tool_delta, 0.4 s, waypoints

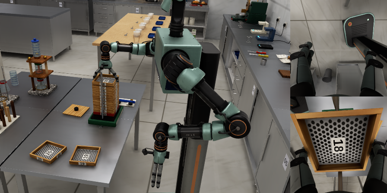R -238 782 1775, 0 100 0, -99 0 16, 126, tips 0 -83 140, 12 82 142, -12 82 141. L 105 922 1013, 0 100 0, 21 0 98, 126, tips 0 75 145, 12 -74 147, -12 -74 147. Base. Camera 1085, 2 45 89, 100 -4 0

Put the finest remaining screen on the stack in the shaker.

R500500505500499501500t500532510i500473509m500473509 L500499500500500499500 B500500500
